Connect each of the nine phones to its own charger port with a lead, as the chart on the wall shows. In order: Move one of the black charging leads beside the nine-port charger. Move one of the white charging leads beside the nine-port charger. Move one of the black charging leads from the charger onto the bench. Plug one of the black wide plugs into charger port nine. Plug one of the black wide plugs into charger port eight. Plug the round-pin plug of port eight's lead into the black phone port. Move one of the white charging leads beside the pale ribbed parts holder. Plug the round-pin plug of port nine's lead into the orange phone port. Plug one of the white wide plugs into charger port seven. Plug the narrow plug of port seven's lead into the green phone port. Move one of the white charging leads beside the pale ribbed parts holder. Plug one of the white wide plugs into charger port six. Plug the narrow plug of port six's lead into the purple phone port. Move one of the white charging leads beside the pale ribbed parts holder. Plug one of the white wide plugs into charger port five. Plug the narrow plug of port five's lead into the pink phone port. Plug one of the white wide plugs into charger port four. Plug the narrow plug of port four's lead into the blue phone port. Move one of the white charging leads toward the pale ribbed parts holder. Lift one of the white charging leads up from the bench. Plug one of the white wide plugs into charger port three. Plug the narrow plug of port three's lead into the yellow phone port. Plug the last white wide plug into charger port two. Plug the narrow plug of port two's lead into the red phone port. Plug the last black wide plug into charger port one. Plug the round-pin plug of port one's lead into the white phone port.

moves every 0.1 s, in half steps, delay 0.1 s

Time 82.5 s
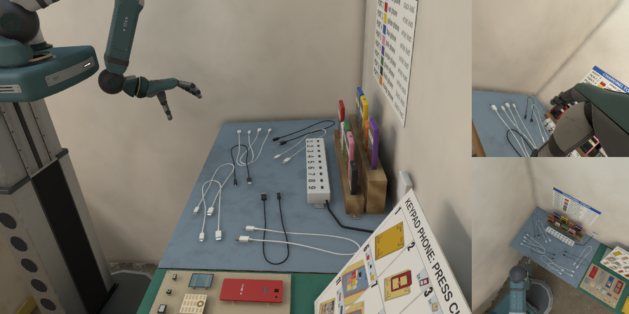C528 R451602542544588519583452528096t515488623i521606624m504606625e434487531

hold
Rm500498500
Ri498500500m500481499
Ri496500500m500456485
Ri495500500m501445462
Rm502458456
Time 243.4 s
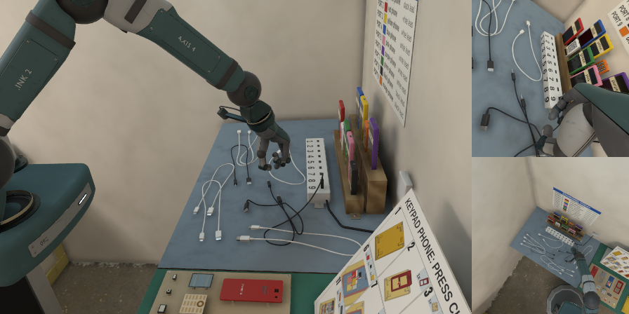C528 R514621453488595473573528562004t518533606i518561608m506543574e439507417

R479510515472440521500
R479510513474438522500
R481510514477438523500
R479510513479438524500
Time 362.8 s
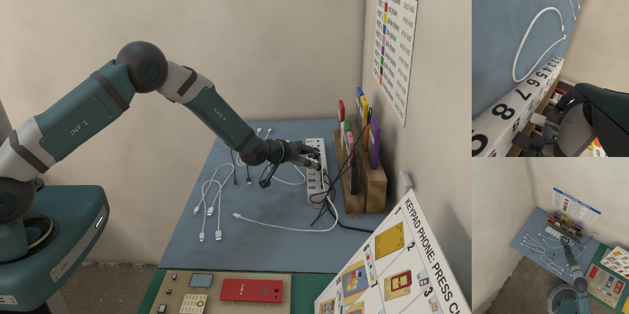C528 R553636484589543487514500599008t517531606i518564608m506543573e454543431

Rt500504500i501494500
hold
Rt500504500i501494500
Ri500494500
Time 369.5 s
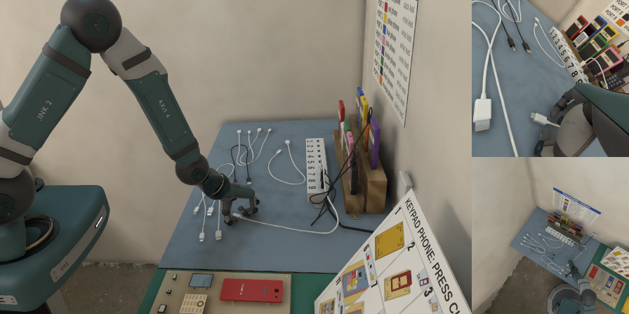C528 R492654450503600496585499553013t518527607i517567607m507543574e441520419

hold
Rt500505500i500496501
hold
Ri500495500
Ri500495500
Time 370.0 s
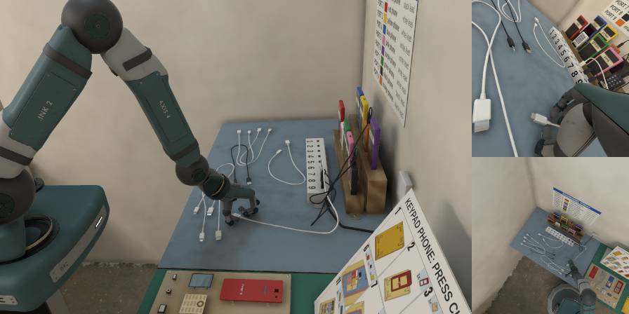C528 R493654450504600496585499553009t518530606i518564608m507543574e441520419

Rt500501500
Rt500498500i501496500
Rt500496500i501496501
Ri500496501
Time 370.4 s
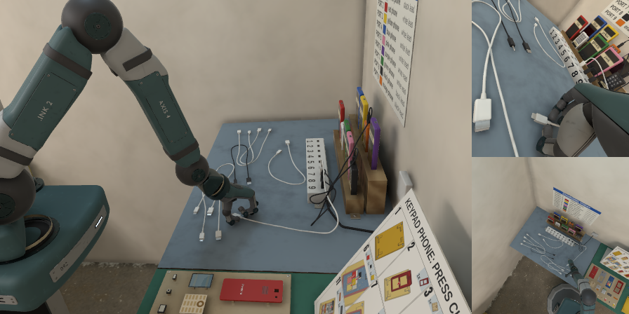C528 R492655450504600496585499553004t518532606i518559607m507543574e441520419

Ri500496501
Ri500496500
Ri501496500
Ri500500501
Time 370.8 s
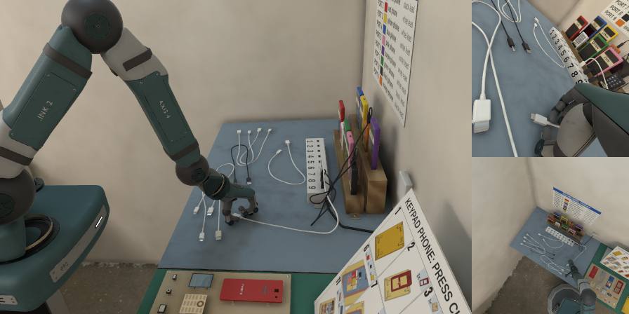C528 R493654450504600496585499553006t517528606i519555607m507543574e441520419

Rt500503499i500499499m500500499
Rt500506498i500497498m500500497
Rt501506498i501496498
Rm500500497
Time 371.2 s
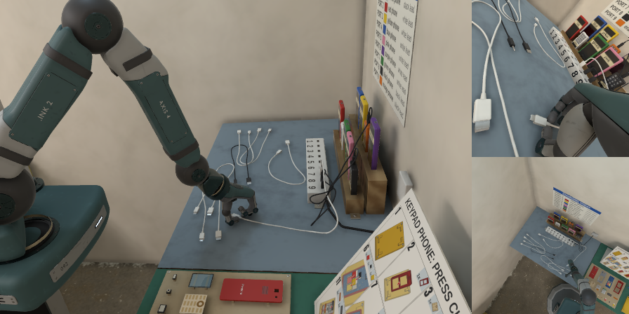C528 R492655450504600496585499553002t517531605i519553606m507543573e441520419

Rt500504499i500497499m500500497
Rt500501501i500499501m500500497
R500498500m500500497
R500490500t500501500i500498500m500500497
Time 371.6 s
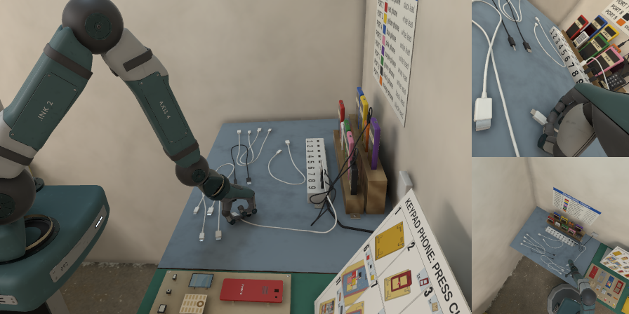C528 R492655450503600496585499553000t518535605i520550606m507543569e441520419

R500482500i500497500m500500497
R500476500t500501500m500501498
R500468500t500501500
R500458500t500502500
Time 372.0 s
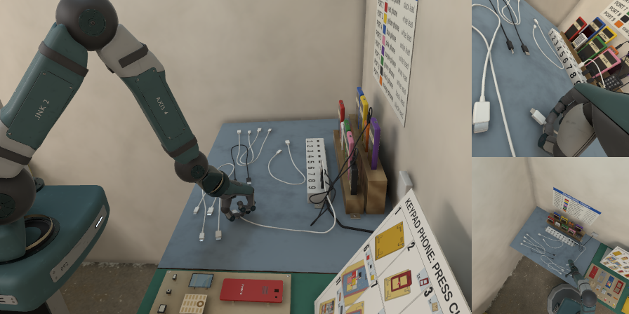C528 R492652450503600496585499553000t518535606i519550607m507544566e439518418

R500462500t500503499i501497498m500500501
R501480498
R501496498
hold
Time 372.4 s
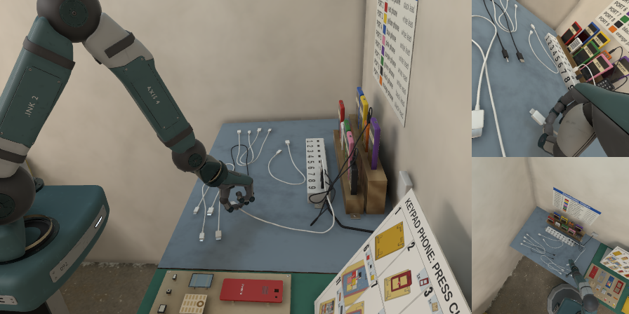C528 R492645450503600496585499553000t518535606i520550608m507544566e434514415

hold
hold
R512482507497494497500t500505498i500495497
R524464516495486491500t501508496i501492495
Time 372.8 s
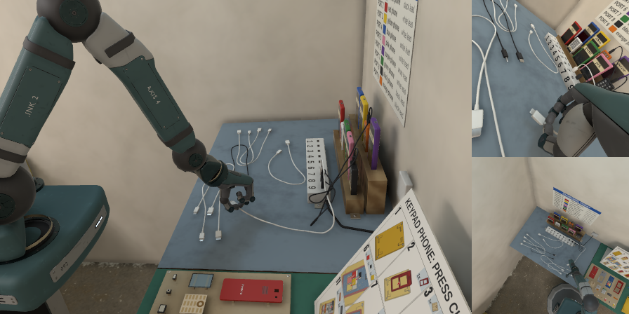C528 R492645450503600496585499553000t518535606i520550607m507544567e434514415

R540458525492480484500t501509495i502491494m500500498
R552464532489474478500
R558466537488472476500m500500497
R556466536488472476500t501512494i502490492m500501498
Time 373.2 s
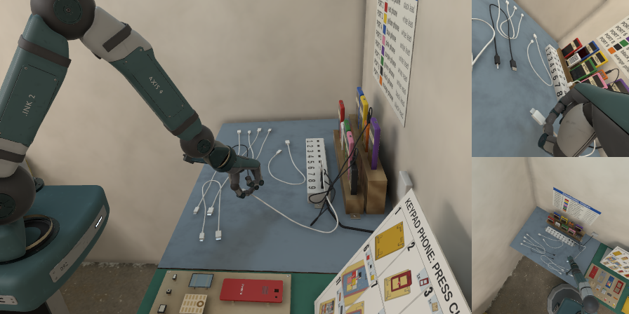C528 R502637455517598491575494566000t518535606i519549608m507544565e432512415

R555466535487474473500t502513493i503488491
R554466537487474473500t502514493
R553466539487474473500i503487490
R551466538485474472500t501515492m500500501
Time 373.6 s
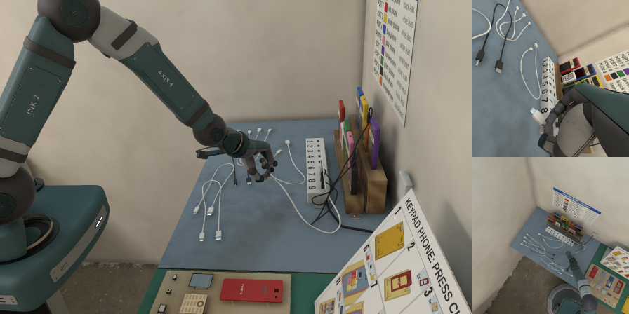C528 R514630463536592487559488580000t518536606i519549608m507545563e433514417

R550466536485476472500t502516491i504486489
R550468536485476472500i504485489
R549466538485478472500t502517490i504485488
R547466539484478470500i504484488
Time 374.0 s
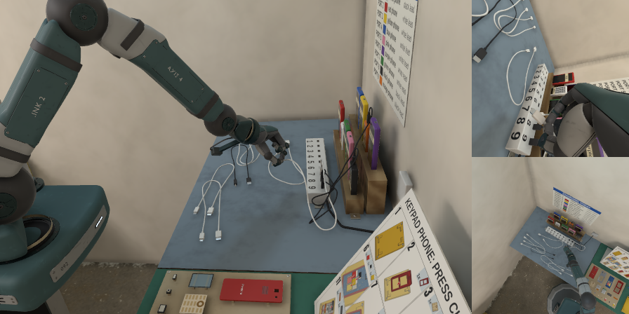C528 R525622470556582485542488590000t518536607i519550608m507545564e435516419

R545468538484478470500
R545468538484480470500t502518489i504483487
R546470536484480470500t502519488i504483485
R546470536482482469500
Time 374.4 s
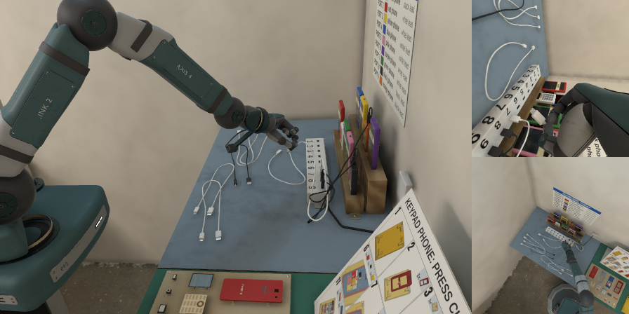C528 R536615478574566486526492596000t518536607i519549608m507545564e438519422

R546470536482482469500t503520487i505482484m500500499
R545470538482484469500
R543472537482484469500
R543472537481486466500
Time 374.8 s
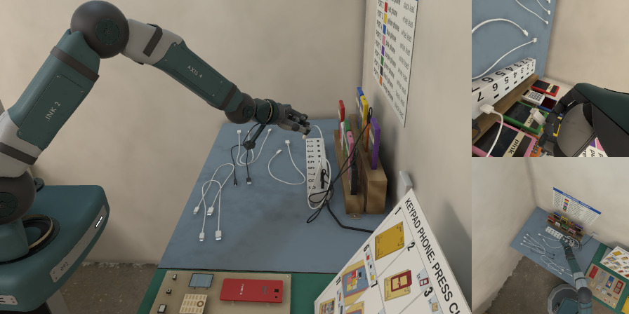C528 R546608486588547489513500599000t518536607i519549608m507545563e441523425

R541472536481486466500
R541474536481488466500
R541474536481488466500
R543476537481490466500
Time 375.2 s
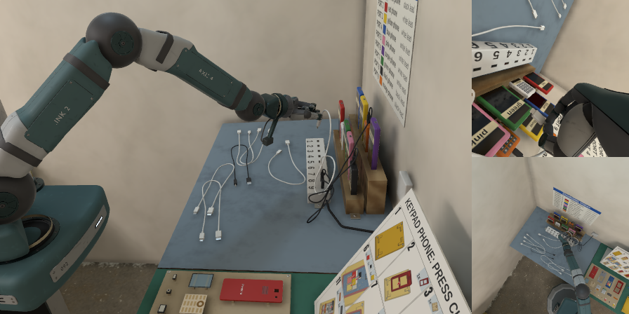C528 R555602493597524493505512599000t518536607i519549608m507545563e445529429

R544478535481492466500
R545482533481492468500
R548490524485496474500
R548502515489498480500
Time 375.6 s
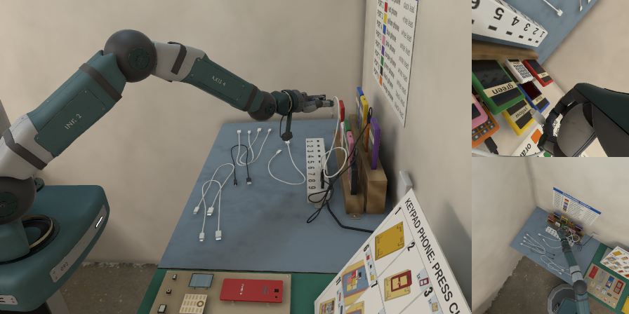C528 R565597501600501497503525597000t518536607i519549608m507545563e449538432

R543514505494502489500
R532522500
R520526498
R509526499
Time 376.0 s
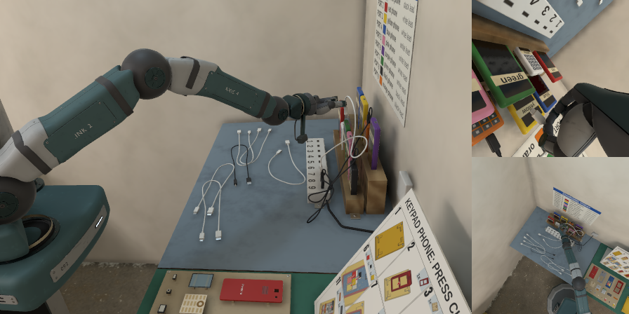C528 R573599501600494496505528596000t518536607i519549608m507545563e454547434

R503516499
hold
hold
hold
R500504500501500498500
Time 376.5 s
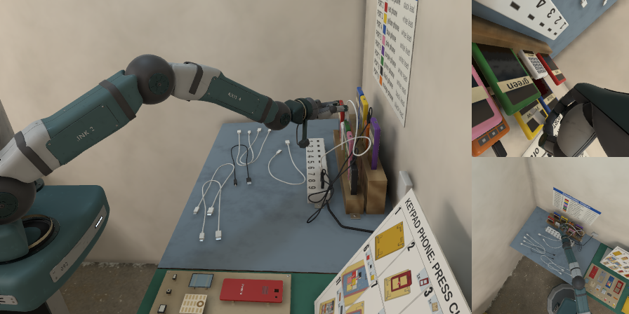C528 R574602501600494496506528596000t518536607i519549608m507545563e456550435

R500508500500500494500
R500510500499500493500
R500508500
R498506499501500498500
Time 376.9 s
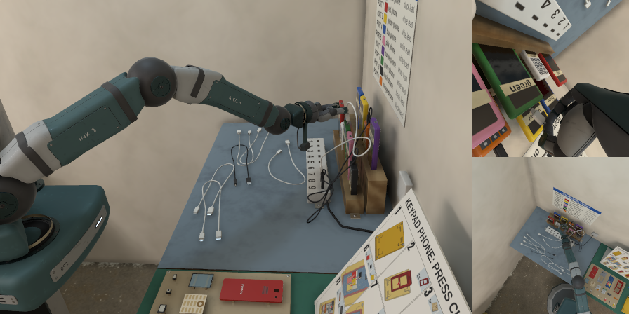C528 R574604501599491496506528596000t518536607i519549608m507545563e456552435

R498506499501500498500
R500506500
hold
hold
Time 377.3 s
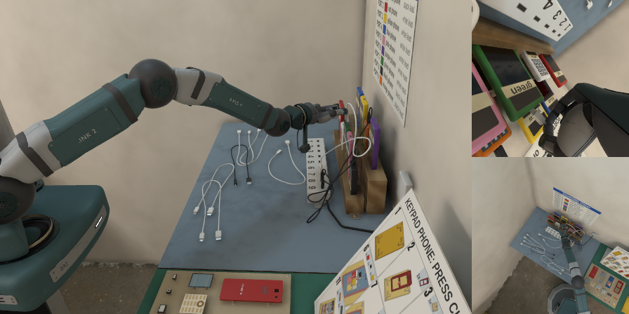C528 R574604501599489496507528596000t518536607i519549608m507545563e456553435

hold
hold
R501504503
R500504504
R500504504502500501500
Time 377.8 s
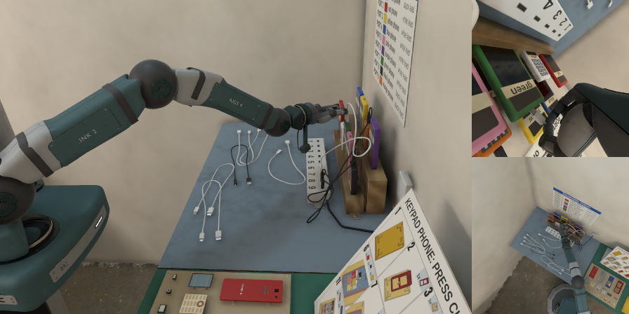C528 R574604502599490496507528596000t517536607i519549608m507545563e456553435

R498502499510500497500
R498502495519502495500
R497502490525502493500
R497502490526500494500
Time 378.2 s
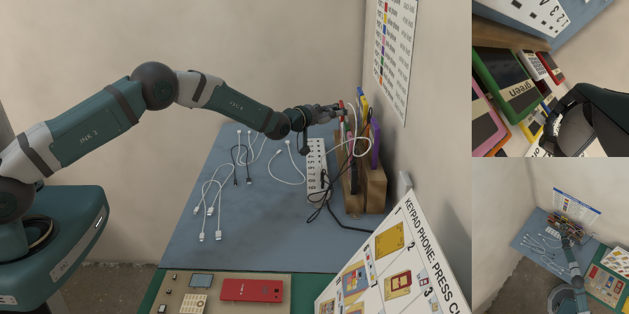C528 R574604501599488495508519598000t517536607i519549608m507545563e457554436

R497504490526500494500
R497504490525500493500
R499508493515500495500
R502510496
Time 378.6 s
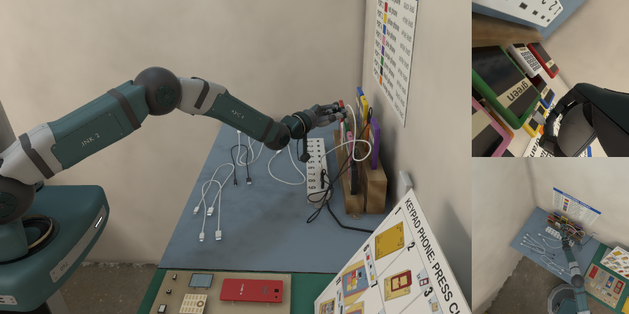C528 R573604499598484492508502600000t517536607i519549608m507545563e458557436

hold
R501512498
hold
hold
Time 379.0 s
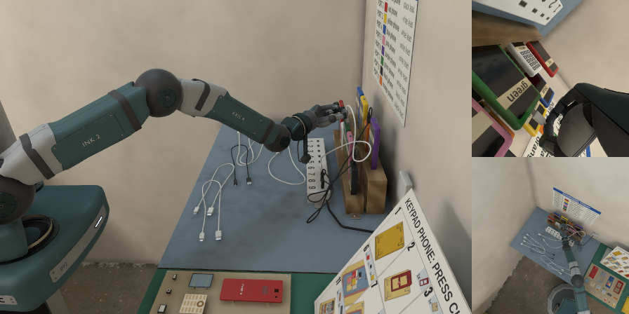C528 R573604499598483492508501600000t517536607i519549608m507545563e458558436

R501514498
R502518496
R502522496
R501526498
R503530499
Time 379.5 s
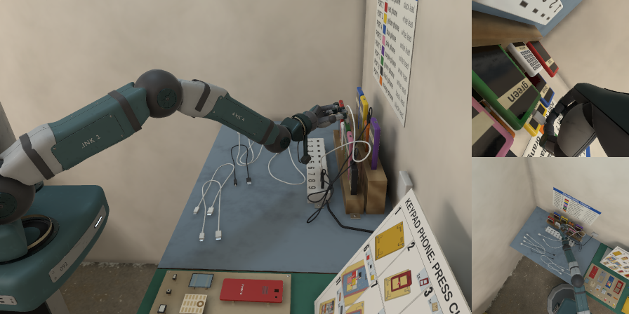C528 R573604499598483492508500600000t517537607i519550609m507545563e458559436

R503532499499500502500
hold
hold
hold
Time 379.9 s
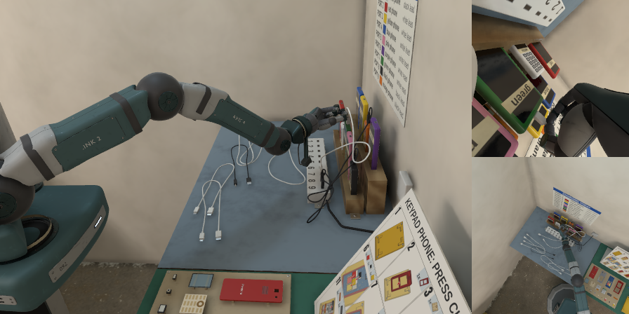C528 R574606499598483492508500600000t516537607i519550609m507545563e459560436

R500514500t504517489i504484486
R500508500t503508496i502495494m500499505
R500506500t502498500i499509499m500497507
Rt501493500i498514500m499497509
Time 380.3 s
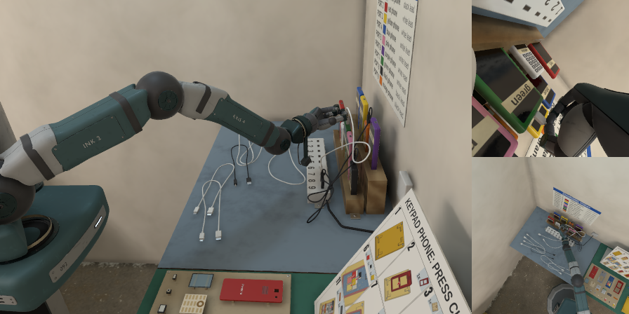C528 R574605499598483492508500600000t517537607i520550609m507545564e459559436

Rt500492501i495514500m499500506
Rt500493501i497509500m500501504
Rt501495500i499502499
R498500499t501498500m500501501
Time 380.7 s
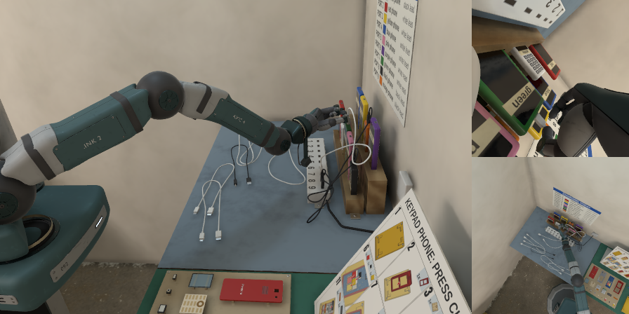C528 R574606499598484492508501600008t517530607i518564608m506543573e459559436

R484494502500498500500t500501500
R466486503t500502500i500499500
R446482504500496500500
R436484504502494501500
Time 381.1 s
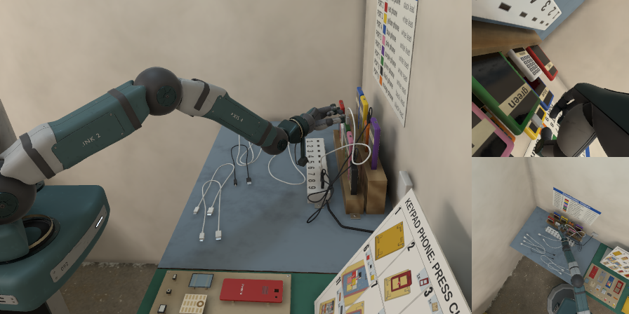C528 R570605499598484493507501600010t518529607i518564607m506544574e457556436

R424488506503492503500
R416492504505492509500
R411504500510490523500
R411518496516490539500
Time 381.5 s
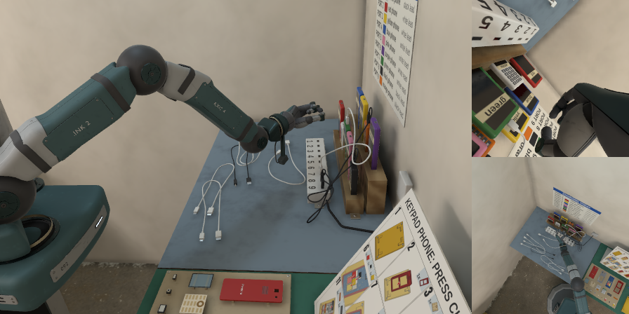C528 R555603501599487498502499600009t518530607i518564607m506544574e451544436

R414532493522492552500
R417540492525496560500
R419544493525500564500
R418544494525504566500
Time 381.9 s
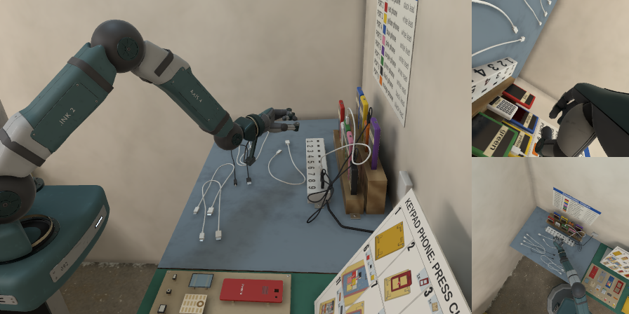C528 R539609500599514503499487599009t518530607i518564608m506544574e443532434

R416544494523506566500
R417544492523510566500
R414546493520514567500
R414546495518518566500
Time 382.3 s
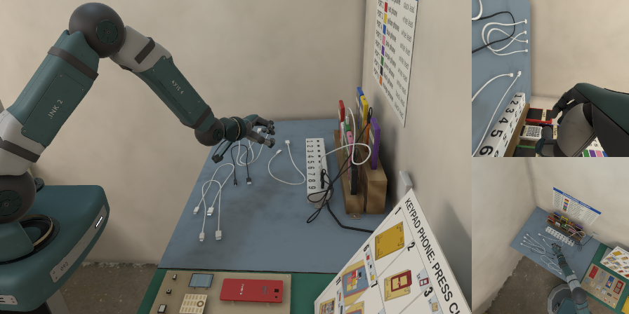C528 R519621499580560507514471595009t518530607i518564607m506544574e436524432

R414546493517520563500
R414548495515524563500
R412546494511526563500
R412546494509530562500
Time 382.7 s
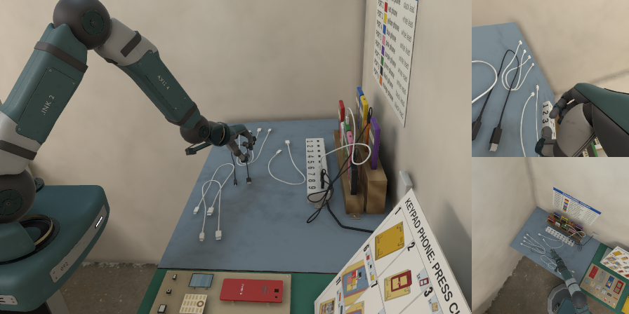C528 R503630497551586508537470588009t518530607i518564607m506544574e431519431

R414544495507532557500
R420544495504532554500
R432536496501526544500
R447528498500522532500
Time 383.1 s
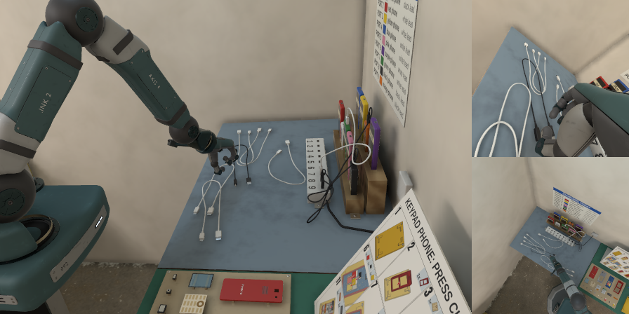C528 R481641496508599507566489574009t518530607i518564607m506544574e428518433

R468514500499512517500
R487506501500504506500
hold
hold
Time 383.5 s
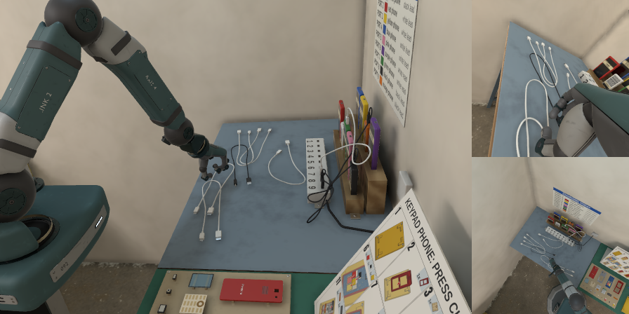C528 R473645495494600507574500567009t518530607i518564607m506544574e427519434

R504516510t500501500
R507530520500498500500t500503498i500497499m500500499
R507536520t500502499i500498500m500500501
R504528512t500504498i501495498m500500499
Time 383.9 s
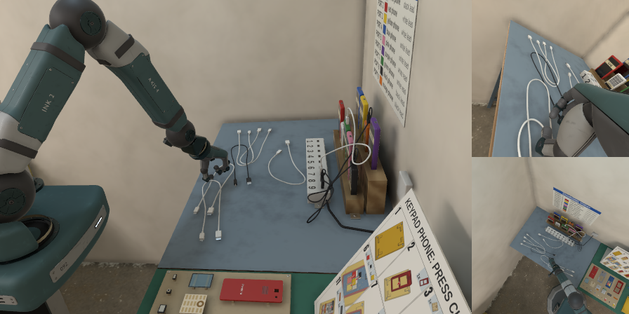C528 R474648497494600506574500567007t518531606i518563607m506544574e428521437

R501524503t500499501i500500501m500500501
R500522500t500503499i500496499m500500499
R500522500t500499501i500502501m500500501
R500520500t500499501
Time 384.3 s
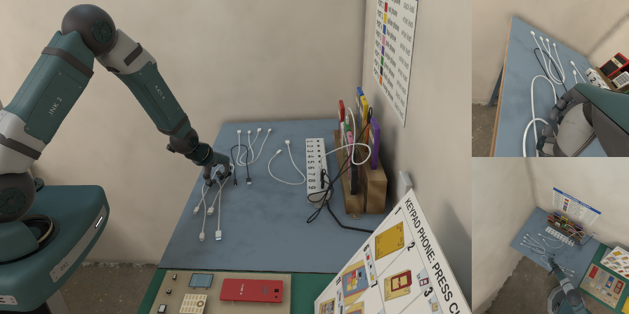C528 R475654499494600506574500568004t518533606i518561607m506543574e431525440

hold
R498512499i499503502
Rt500497502
Rt500497503i499504503
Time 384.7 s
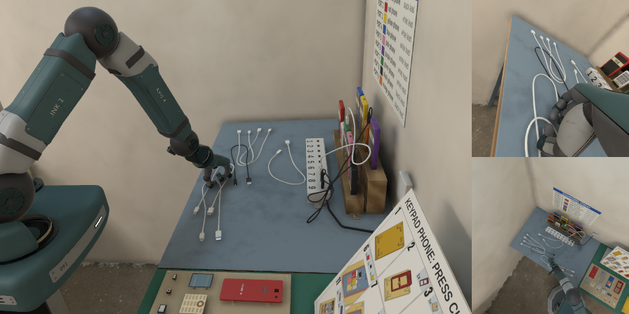C528 R475655499494600507574500568003t518534605i518560606m506543574e431526440

Rt500496503i499504503
hold
R498514499t500496503i498505503
R499516497t500495504
Ri498506504
hold
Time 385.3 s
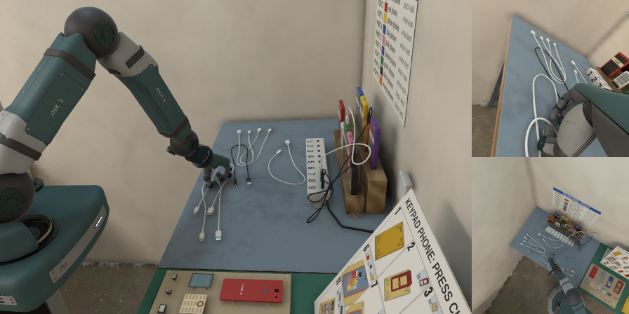C528 R475655499494600507574499568004t517533605i518560606m506543574e431526441

hold
R499518497t500494504i498506504
Rt500501502i500497502
Rt500502501i500496501
Rt500503501
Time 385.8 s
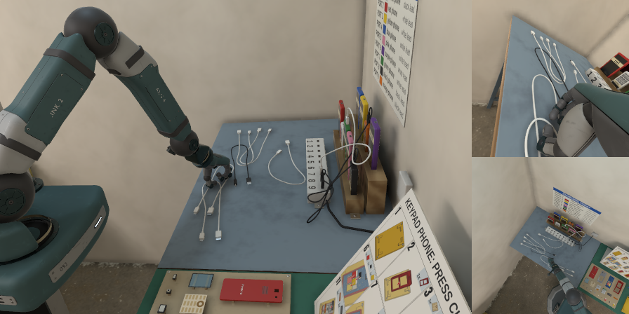C528 R475655499494600507574499568004t517533606i518561607m506544574e431526441

Rt500504500i500495500
Rt500503501
Ri500496501
Rt500502501i500497501
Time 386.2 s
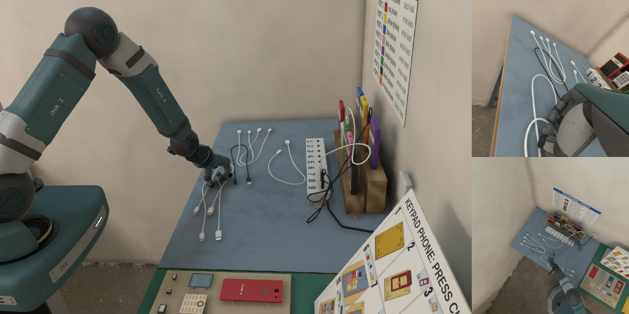C528 R475655499494600507574499568000t518536605i519556606m506544574e431527441

Rt500502501i500497501
Rt500502501i500497501
Rt500497501i500497501
hold
Ri500497501
R495516496t500500501i500501501
